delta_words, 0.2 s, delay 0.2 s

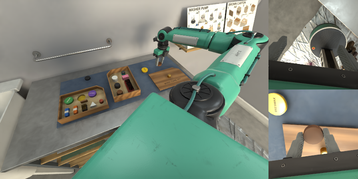R 186 467 655, 0 100 1, 81 -1 59, 42. L -515 221 -57, 0 100 0, 64 0 76, 110. Base. Head -50 50. Camera 566, -1 77 64, 100 1 0

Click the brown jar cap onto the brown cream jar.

R left 76 near 65 cw 1 close 12 L right 0 tipaway 0 B500500500
